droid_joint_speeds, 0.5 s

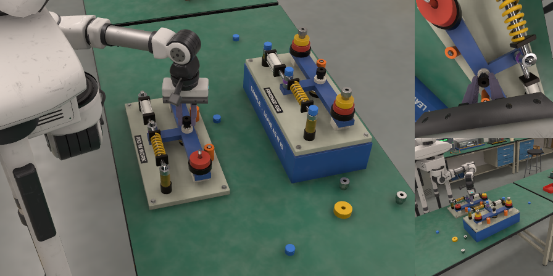R joints -86 92 82 137 83 94 69, 551 96 888, 0 0 -100, -86 51 0, 22. Torso joints 585. Base. Camera 58 -898 1837, 36 65 -67, 87 -49 -1

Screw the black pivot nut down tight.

[0.01, -0.11, -0.03, 0.00, 0.05, 0.10, 1.98, 1.00, 0.003, 0.000, 0.000, 0.000]
